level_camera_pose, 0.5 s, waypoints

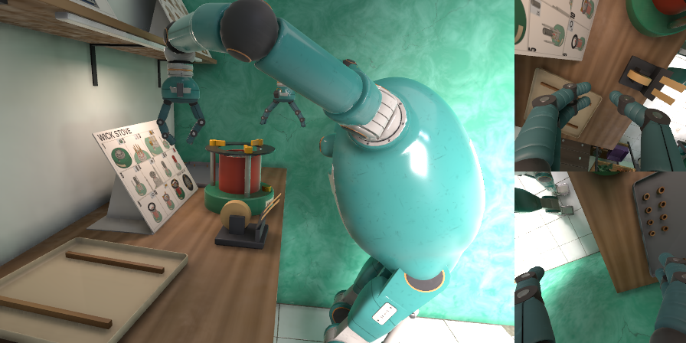R 107 129 1334, 1 100 0, -91 1 41, 126, tips 0 -86 139, 12 85 140, -12 84 140. L -185 123 812, -1 100 0, 98 1 19, 25, tips 0 22 145, 12 -21 147, -12 -21 147. Base. Camera 386, 1 24 97, 100 -4 0
R527532584501600500409501541126t500500500i500500500m500500500 L454531453499600500598501519025t500500500i500500500m500500500 B500500500

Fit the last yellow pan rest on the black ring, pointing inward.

done
